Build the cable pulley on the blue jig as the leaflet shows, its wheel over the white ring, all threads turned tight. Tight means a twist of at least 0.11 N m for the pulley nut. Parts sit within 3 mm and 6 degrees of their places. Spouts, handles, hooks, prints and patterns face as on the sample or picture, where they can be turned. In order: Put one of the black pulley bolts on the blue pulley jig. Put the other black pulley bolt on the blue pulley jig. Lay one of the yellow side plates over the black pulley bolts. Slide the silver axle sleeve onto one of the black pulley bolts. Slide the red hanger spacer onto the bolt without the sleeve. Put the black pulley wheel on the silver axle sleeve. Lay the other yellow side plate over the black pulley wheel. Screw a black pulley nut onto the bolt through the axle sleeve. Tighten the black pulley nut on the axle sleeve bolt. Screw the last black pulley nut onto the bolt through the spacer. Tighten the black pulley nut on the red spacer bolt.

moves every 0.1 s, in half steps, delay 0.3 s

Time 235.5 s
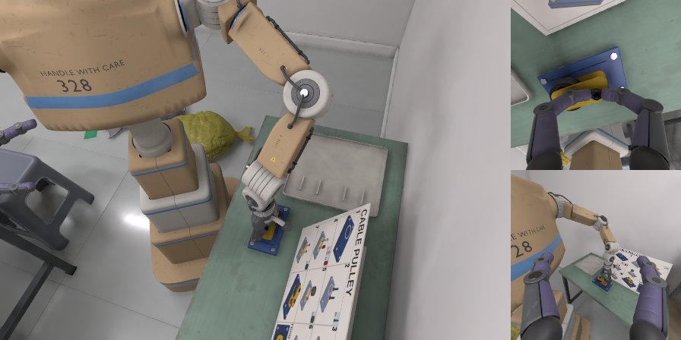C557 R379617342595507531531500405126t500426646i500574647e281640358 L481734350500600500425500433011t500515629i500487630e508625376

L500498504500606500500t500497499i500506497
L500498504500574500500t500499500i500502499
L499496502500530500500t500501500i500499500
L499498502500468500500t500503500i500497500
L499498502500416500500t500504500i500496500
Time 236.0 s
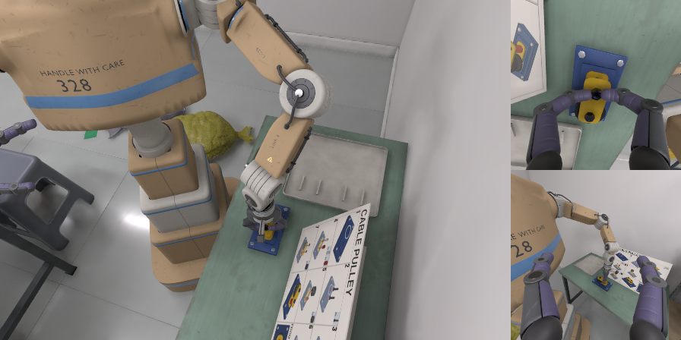C557 R379617342595507531531500405126t500426646i500574647e280640358 L481734350500600500403500523011t500515629i500487630e507622374

L501498503500392500500
L501498503498388499500
L501498503498386499500i500499500
L501498503500386500500i500499500
L501498503500386500500
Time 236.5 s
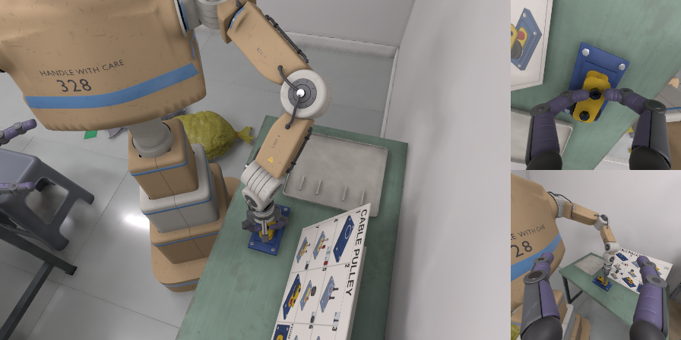C557 R379617342595507531531500405126t500426646i500574647e280640358 L481734350500600501404500472020t500519629i500482631e509626377

L499498502500384500500
L499496502500386500500
L499496502500386500500
L501498503501388498500
L501498503500386500500
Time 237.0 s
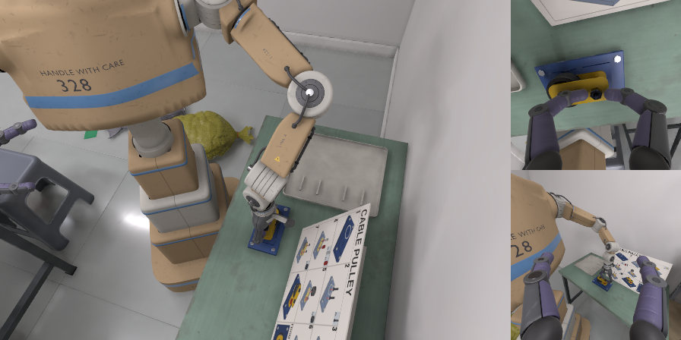C557 R379617342595507531531500405126t500426646i500574647e281640358 L481734350500600500474500403022t500520630i500481631e510632382

L499498502500384500500
L499498502500386500500e497514507
L499498502500388500500
L499498502500386500500
L501498503501386498500
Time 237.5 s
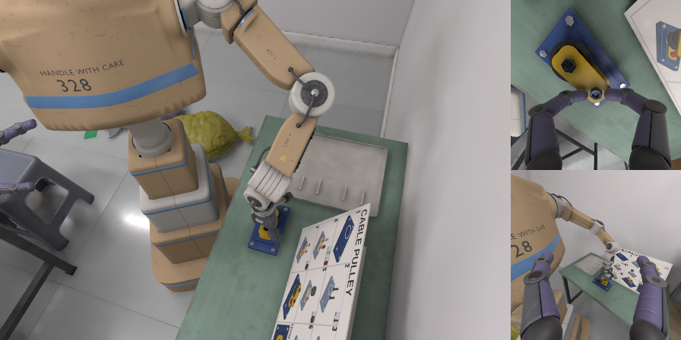C557 R379617342595507531531500405126t500426646i500574647e281640358 L481734350499600500569501428022t500520630i500481631e511636385

L499498502501388498500
L499498502500384500500
L501498503498386499500
L501496503498386499500
L499496504500388500500e494512504
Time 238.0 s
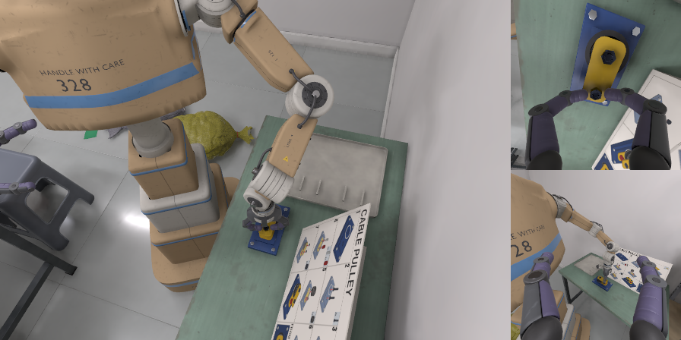C557 R379617342595507531531500405126t500426646i500574647e280639358 L481734350500600500598500521022t500520630i500481631e510641388

L499498502500386500500
L499498502500384500500t500495500i500505500
L499498502500386500500e496504499
L499498502500396500500i500505500
L501498503500430500500t500502500i500501499e500496496
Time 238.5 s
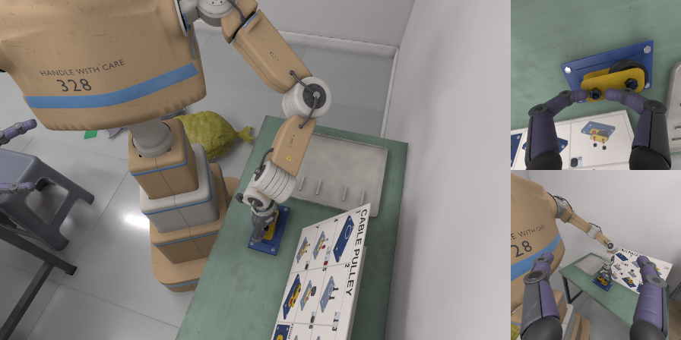C557 R379617342595507531531500405126t500426646i500574647e280640358 L481734350500600500542500591022t500520630i500481631e509644390

Lt500500499i500503498
Lt500498498i500506496
L499496502500500500500t500496498i500507496
hold
Lt500496499i500507497
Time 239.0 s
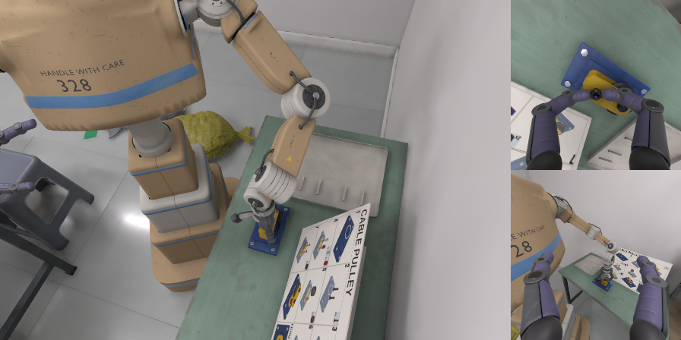C557 R379617342595507531531500405126t500426646i500574647e281640358 L481734350500600500472500596013t500516629i500486630e509645391

hold
Li500507497
Lt500496498i500508497
L499496502
Lt500495498
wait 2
L499496502498544499500
L499496502498590499500
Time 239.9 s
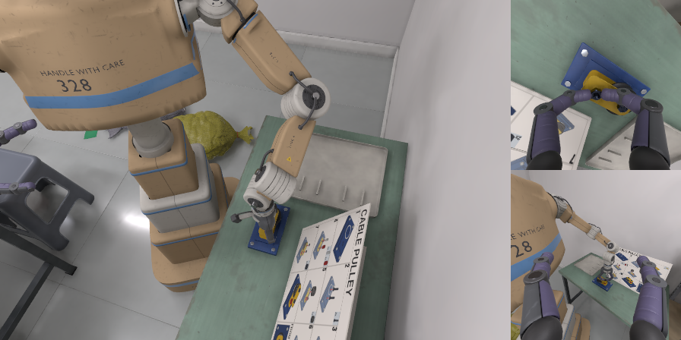C557 R379617342595507531531500405126t500426646i500574647e280640358 L481734350500600500472500596011t500515629i500487630e509645390

L501496503500610500500
L501496503500612500500
L501496503500614500500
L499496502500614500500
L499496502502614501500
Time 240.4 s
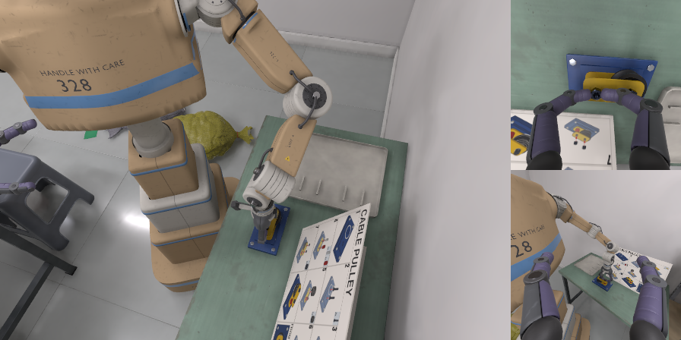C557 R379617342595507531531500405126t500426646i500574647e281640358 L481734350500600500541500591011t500515630i500487631e510642389

L499496502500612500500
L501496503500614500500e502476484
L501496503500616500500
L500496500500614500500
L500496500500614500500
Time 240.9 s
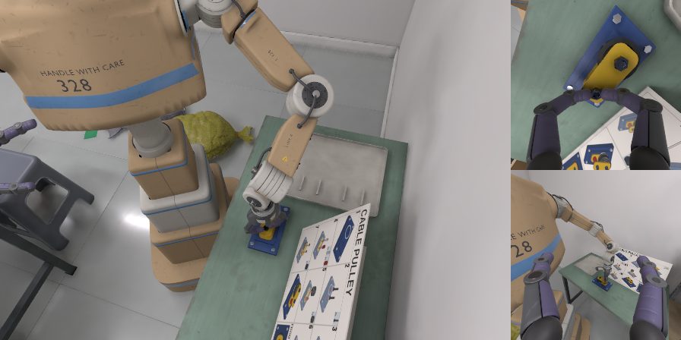C557 R379617342595507531531500405126t500426646i500574647e281640358 L481734350500600500599500513011t500515630i500487631e511638386

L499496502500610500500
L499496502500612500500
L499496502500614500500
L499496502500612500500e493476480
L499496502500614500500
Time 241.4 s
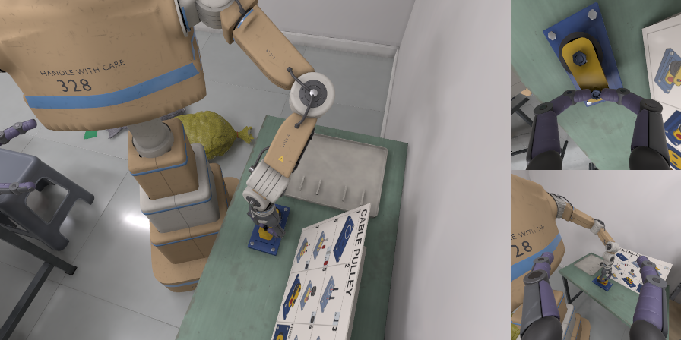C557 R379617342595507531531500405126t500426646i500574647e281640358 L481734350500600500563500422011t500515630i500487631e510633383

L499496502500614500500
L499496502500612500500
L499496502500614500500
L499496502500612500500
L499496502500612500500
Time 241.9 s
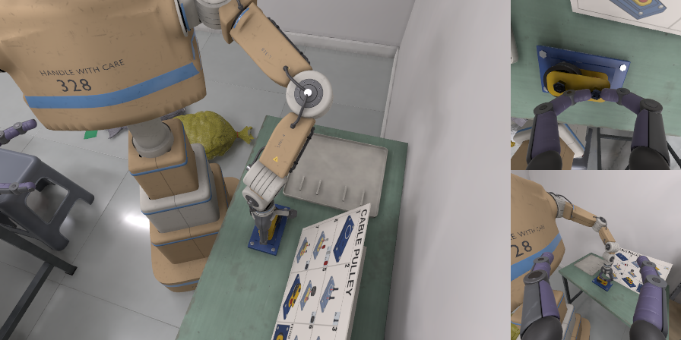C557 R379617342595507531531500405126t500426646i500574647e280640358 L481734350500600500468500405011t500515630i500487631e509628379

L499496502500614500500
L499496502500614500500e492488488
L499496502500614500500
L499496502502608501500t500497498i500507496
L499494502500574500500t500499500i500502499
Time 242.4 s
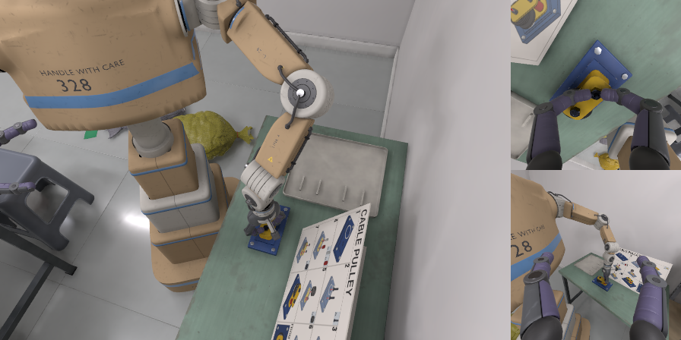C557 R379617342595507531531500405126t500426646i500574647e280640358 L481734350501600500403501477011t500514630i500487631e507623375

L501496503500530500500t500501500i500499500
L501496503500466500500t500503500i500497500
L501496503500416500500t500505500i500496500
L499498502500390500500t500504500
L499498502500386500500t500501500
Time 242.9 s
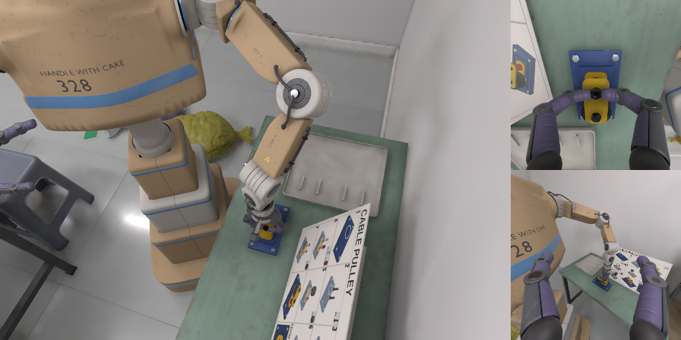C557 R379617342595507531531500405126t500426646i500574647e280640358 L481734350501600500402500521015t500516630i500485631e506622374

L501498503500386500500i500498500
L501498503498386499500i500499499
L501498503498386499500
L499498502500388500500
L499498502500386500500t500501500
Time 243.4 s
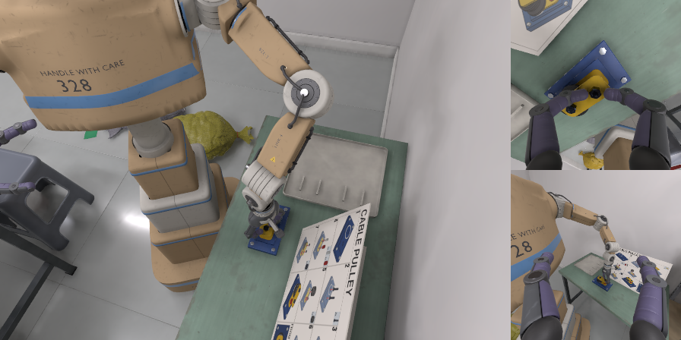C557 R379617342595507531531500405126t500426646i500574647e281640358 L481734350500600500431500428021t500519630i500481631e509627378

L501498503501384498500
L499498502500388500500
L499498502500386500500e499514508
L499496502500388500500
L501496503500386500500
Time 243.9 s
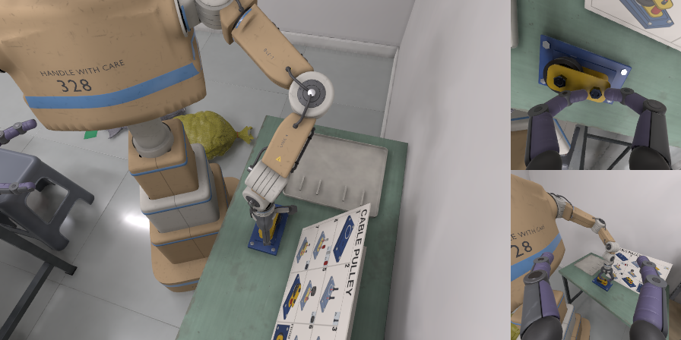C557 R379617342595507531531500405126t500426646i500574647e281640358 L481734350500600500525500403022t500520630i500481630e510633382

L500498504500386500500
L501498503500386500500
L499498502500386500500
L499498502500388500500
L499498502500386500500
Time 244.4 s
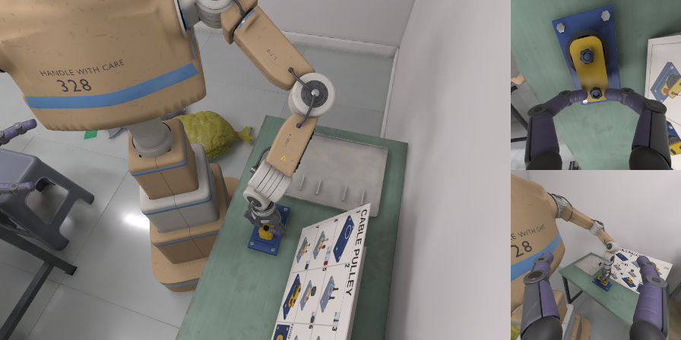C557 R379617342595507531531500405126t500426646i500574647e281640358 L481734350499600500596501471022t500520630i500481630e511637386

L499498502500384500500
L499498502501386498500e494512504
L499498502500388500500
L499496502500386500500
L501496503500384500500t500495500i500505500
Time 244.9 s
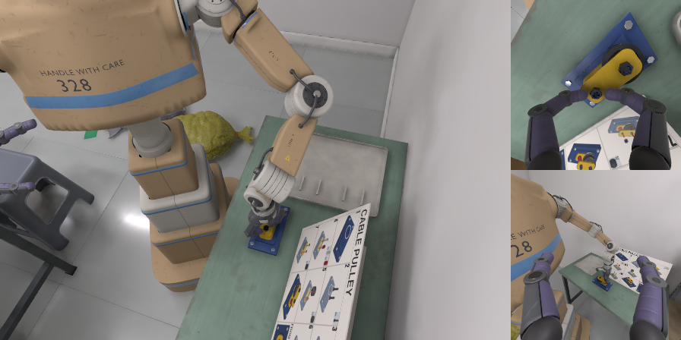C557 R379617342595507531531500405126t500426646i500574647e281640358 L481734350500600500575500566022t500520630i500481630e510642389

L501498503501388498500e493508501
L499498502500392500500t500495500i500505500
L499498502498430499500t500502500i500501500e497500497
L499498502500472500500t500500499i500503498
Lt500498498i500506497
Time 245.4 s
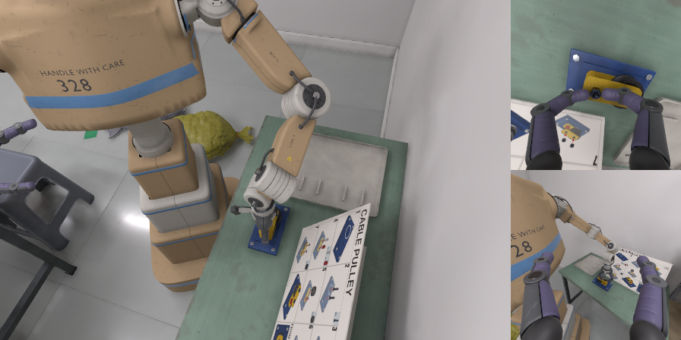C557 R379617342595507531531500405126t500426646i500574647e281640358 L481734350500600500484500599014t500516630i500485631e509645391

Lt500496498i500507496
L500498504498508499500
L500498504498546499500t500495498i500507497
L501496503500588500500
L501496503500608500500
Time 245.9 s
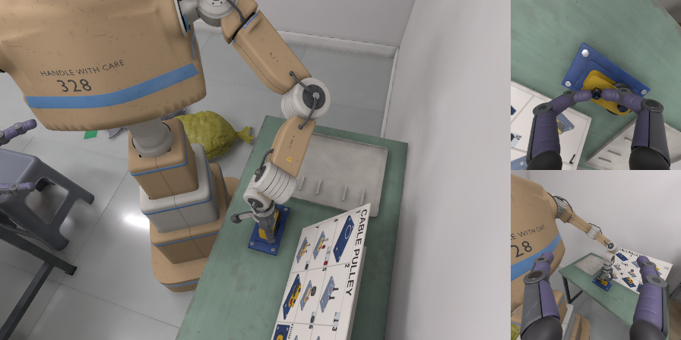C557 R379617342595507531531500405126t500426646i500574647e281640358 L481734350500600500473500596012t500515629i500487629e509645390

L501498503500614500500
L501498503500614500500i500508496
L501496503500612500500
L501498503500612500500
L499498502500614500500
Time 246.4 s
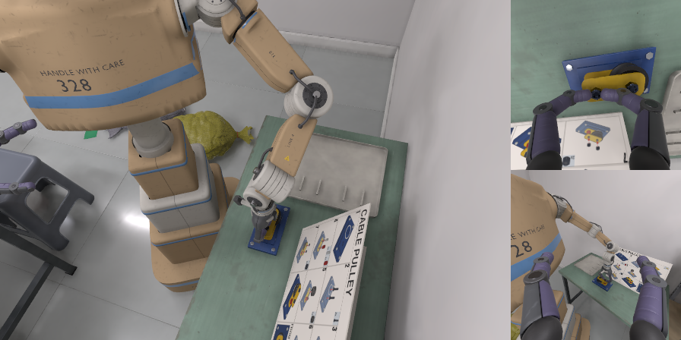C557 R379617342595507531531500405126t500426646i500574647e280640358 L481734350500600500560500580011t500515629i500487630e510641388

L500496500500612500500e499478480
L499496502500612500500
L501498503500612500500
L501498503500612500500
L499496502500612500500
